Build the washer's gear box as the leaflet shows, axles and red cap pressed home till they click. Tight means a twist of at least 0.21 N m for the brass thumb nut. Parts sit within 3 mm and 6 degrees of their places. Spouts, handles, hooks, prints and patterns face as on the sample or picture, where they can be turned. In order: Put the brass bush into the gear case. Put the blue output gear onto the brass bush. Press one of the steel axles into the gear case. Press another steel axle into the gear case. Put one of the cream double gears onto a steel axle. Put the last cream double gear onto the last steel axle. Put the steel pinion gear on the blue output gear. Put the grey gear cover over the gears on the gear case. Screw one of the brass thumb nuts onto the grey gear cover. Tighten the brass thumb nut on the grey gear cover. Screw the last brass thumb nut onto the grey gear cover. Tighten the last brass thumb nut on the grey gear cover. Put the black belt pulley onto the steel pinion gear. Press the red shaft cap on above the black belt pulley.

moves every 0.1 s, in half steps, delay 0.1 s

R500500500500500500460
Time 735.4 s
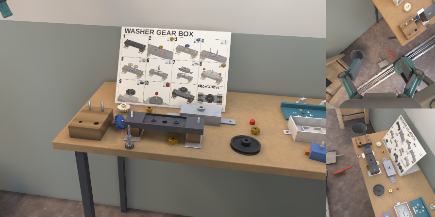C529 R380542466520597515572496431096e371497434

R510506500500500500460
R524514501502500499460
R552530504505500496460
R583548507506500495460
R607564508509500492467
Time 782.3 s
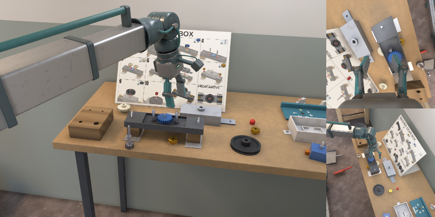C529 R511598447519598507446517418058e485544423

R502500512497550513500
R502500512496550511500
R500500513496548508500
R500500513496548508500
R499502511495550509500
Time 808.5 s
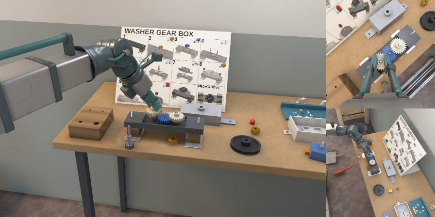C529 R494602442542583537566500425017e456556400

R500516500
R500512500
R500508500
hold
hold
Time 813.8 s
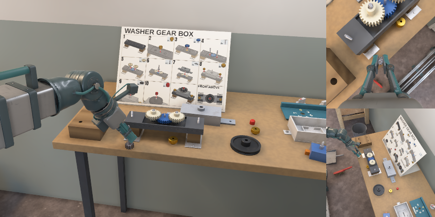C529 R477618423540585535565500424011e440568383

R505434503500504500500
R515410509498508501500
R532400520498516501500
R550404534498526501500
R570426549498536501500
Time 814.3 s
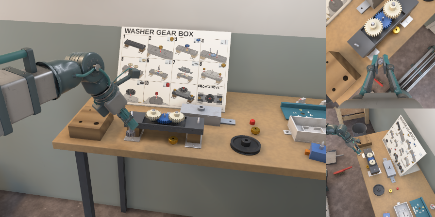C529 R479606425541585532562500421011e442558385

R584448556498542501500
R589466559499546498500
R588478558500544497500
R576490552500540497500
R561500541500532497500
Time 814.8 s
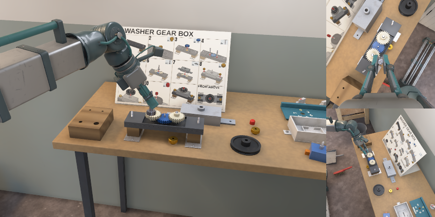C529 R494595435548586520538500408011e454548403

R541512529500522497500
R524520514
R511518507502506499500
hold
hold
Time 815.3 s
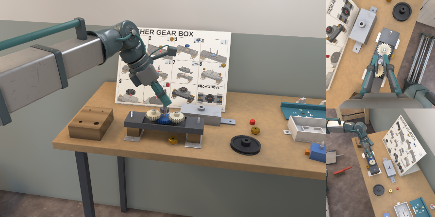C529 R503597441551585512524500403011e460550413

hold
hold
R500502500500498500500
R500504500
R500508500500496500500
R500510500
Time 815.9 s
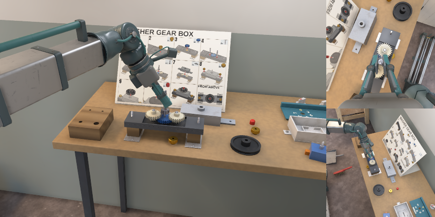C529 R503598441551585513524500403011e460551413

R500512500
R500514500
R500516500
R500516500
R500512500
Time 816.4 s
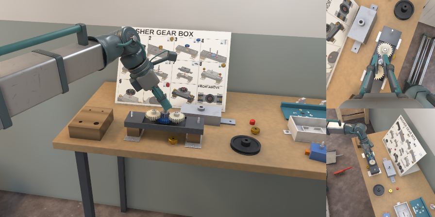C529 R503600441551585513525500403011e460553412

hold
hold
R500502500500500500510
R500500500500500500508
hold
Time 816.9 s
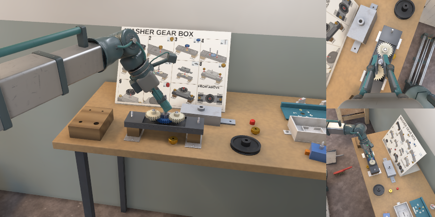C529 R503601441551585514525500403011e460554412

hold
hold
hold
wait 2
R500486500
R498468501
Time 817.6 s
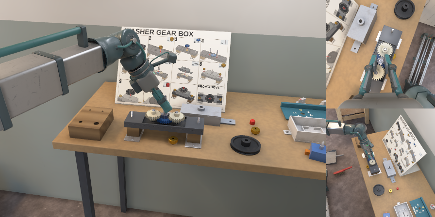C529 R503601441551585514525500403019e460554412

R501440504500498500500
R509420511500496500521
R528412529500490497500
R549418545500486497500
R573442565502480496500
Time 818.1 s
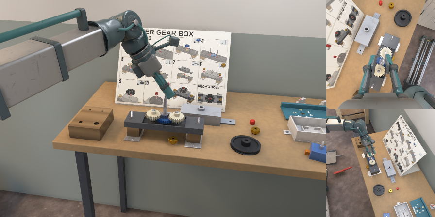C529 R505588443551584515528500404030e461545413

R589466578502474493500
R596492584504472492500
R597510581504474492500
R585532570504478492500
R569548557503482495500
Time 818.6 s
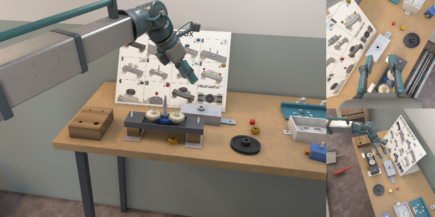C529 R523584458551582525544500410040e477540423

R551566541502486496500
R535574528
R522582518500494497500
R512580511
R507568505
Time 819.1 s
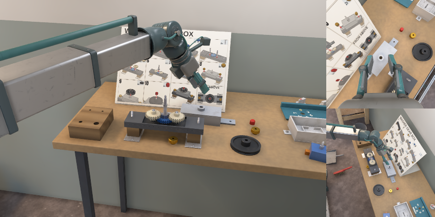C529 R532597466551580530551500414040e487551429

R504550502
R501530502
R500516500
hold
hold
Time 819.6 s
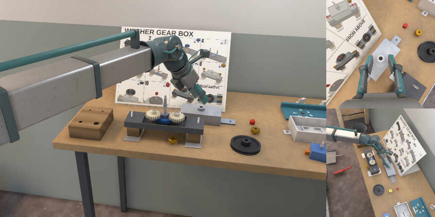C529 R532606466552580530551500414040e488560429

R500500500
hold
R500502500
R503510500
R505522503
R509534505
R511540507
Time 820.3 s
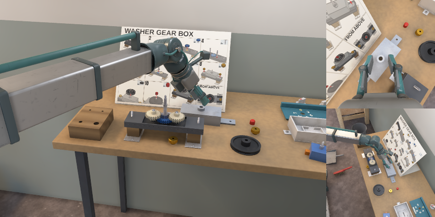C529 R533608466552580530551500414040e488561429

R509538505
R507530505
R504520502
hold
hold
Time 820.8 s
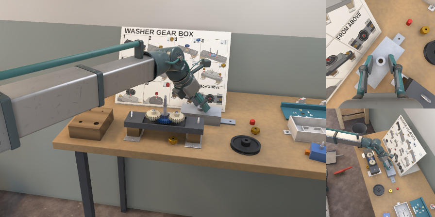C529 R534614467552580530551500414040e489567430

hold
hold
R500500500500500500460
hold
hold
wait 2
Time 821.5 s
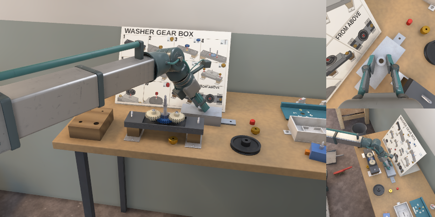C529 R534614467552580530551500414025e489568430

hold
hold
hold
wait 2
R500486500
R500470500
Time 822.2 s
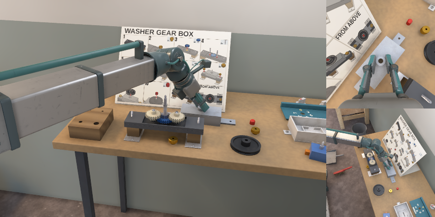C529 R534614467552580530551500414025e489568430

R501438502
R500414500
R499396498
R493388495
R483390485
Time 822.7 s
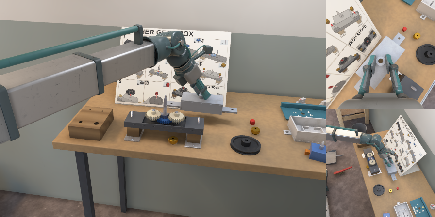C529 R534600467551580530551500414025e490557430

R469394474
R449406456
R429418441500498500500
R414438428
R405454420500496500500
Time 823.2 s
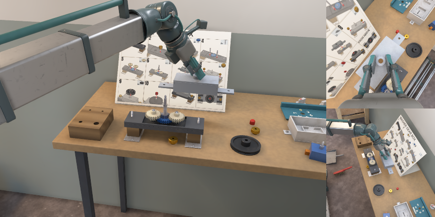C529 R525581460551580530551500414025e483540424

R402464417
R405472417
R417480429500498500500
R432492442
R454506462
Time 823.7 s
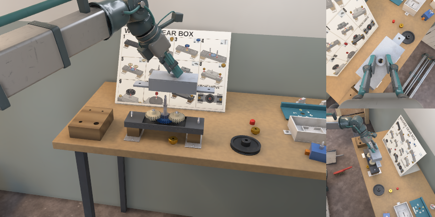C529 R507574444551580531553500415025e465534408

R475516479
R490516490
hold
hold
hold
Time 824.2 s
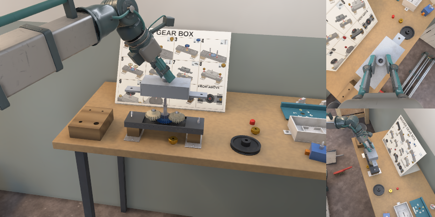C529 R503577441551580531553500415025e460536403

hold
R499508498500498500500
R499516498
R499530498
R499540498
R499546498
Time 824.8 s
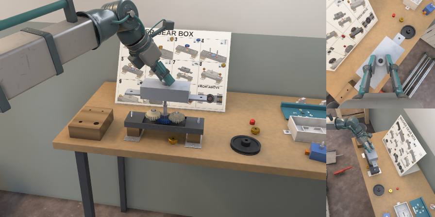C529 R503580440550580532554500416025e460538402

R499548498
R500550500
R500548500
R500544500
R500534500
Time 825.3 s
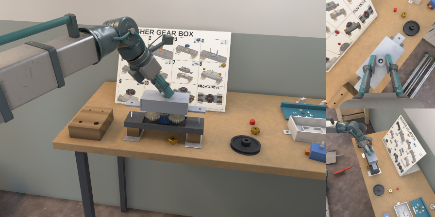C529 R503590440550580532554500416025e459546402

R499522498
hold
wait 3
R500500500
R500504503
R500508503
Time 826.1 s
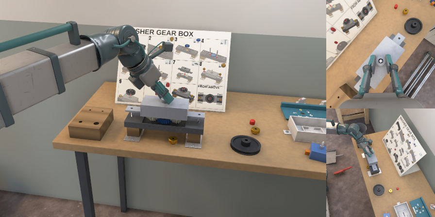C529 R502593440550580532554500416025e459550402

R500510503
R500512500
R500512500
R500514500
R500514500
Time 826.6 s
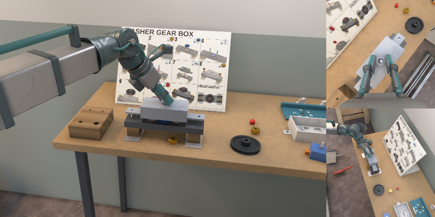C529 R502595441550580532554500416025e459552402

R500500500
hold
hold
hold
hold
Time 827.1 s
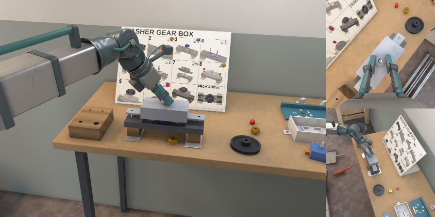C529 R502596441550580532554500416025e459552402

hold
R499498498
R500496497
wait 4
R499502498
R499506498
R500510500
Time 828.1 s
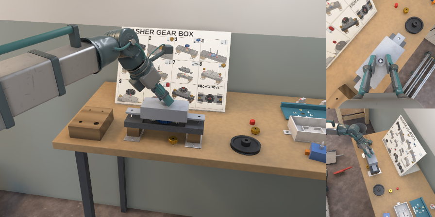C529 R503595440550580532554500416025e459551402

R500512500
R500512500
R500514500
R500514500
R500514500
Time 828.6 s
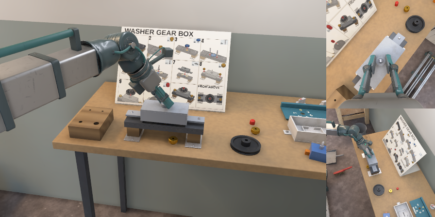C529 R503598440550580532554500416025e459553402

R500510500
hold
hold
hold
R500500500497500500510
R500500500497500500508
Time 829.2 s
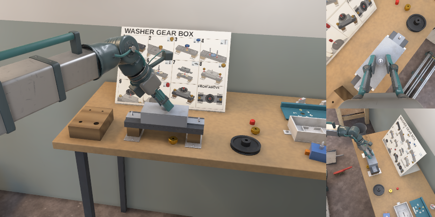C529 R503600440550580532554500416025e459555402

hold
R500500500500500500500
hold
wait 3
R500482500
R500460500500500500509
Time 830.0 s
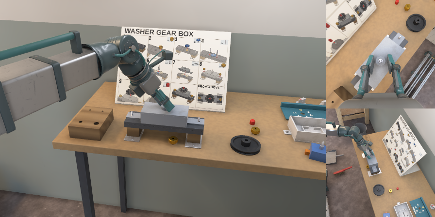C529 R503600440550580531554499416033e459555402

R509430498500502503500
R527412499496502508500
R562418501494506515500
R596436507492508525500
R625462512490510529500
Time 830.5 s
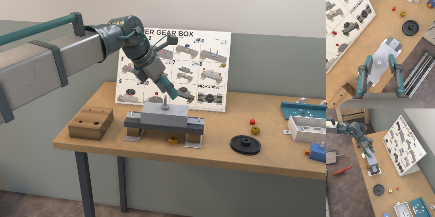C529 R506587440548583530553500415042e464543403

R642482514488512533500
R649494513486512534500
R651500512486514534500
R651500512484514534500
R651500512484514534500
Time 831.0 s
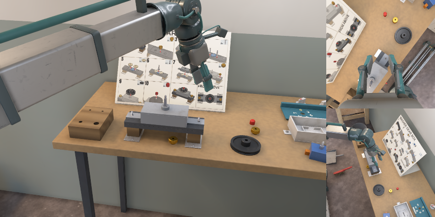C529 R533583442531593519545504411042e499534414

R652502513482514532500
R649506513484514531500
R638520512484514528500
R621536513485512525500
R594558509488510520500
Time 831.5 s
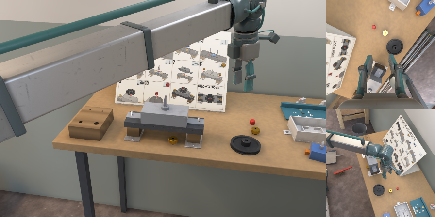C529 R563584445510599506536502407042e538531425

R569574506491506515500
R542588502
R524594501498502504500
R510598502
R503596500
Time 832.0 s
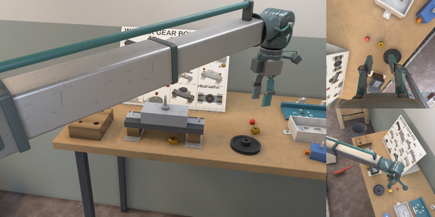C529 R577598446500600500531500405042e557543431

R500582500
R500562500
R500536500
R500518500
hold
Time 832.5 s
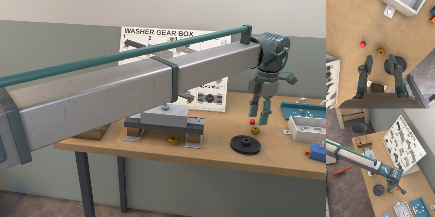C529 R577613446500600500531500405042e558557431

hold
hold
R500512500
R500524500
R500536500
R501542502
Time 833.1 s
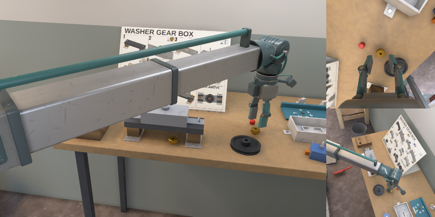C529 R577615446500600500531500405042e557559431

R501540502
R500534500
R500522500
hold
hold
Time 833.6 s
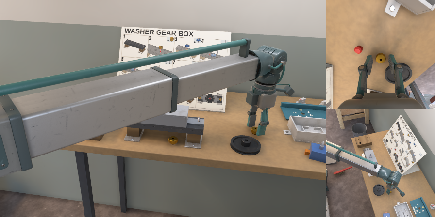C529 R577623446500600500531500405042e558565431

hold
hold
R500500500500500500460
R500500500500500500460
R500500500500500500460
hold
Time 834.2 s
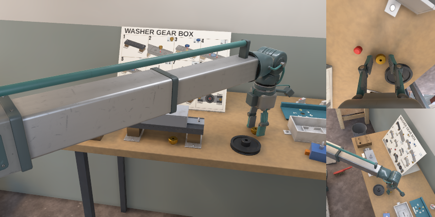C529 R577623446500600500531500405038e558566431

R500500500500500500467
hold
hold
hold
hold
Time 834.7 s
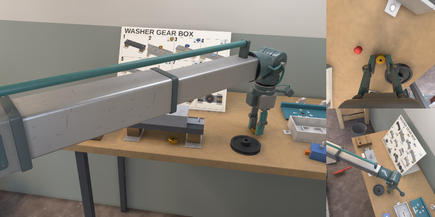C529 R577623446500600500531500405026e558566431

hold
R499482498
R493464498
R469450494500498500500
R440444489500494500500
R405444481500490500500
R381444478500486500500
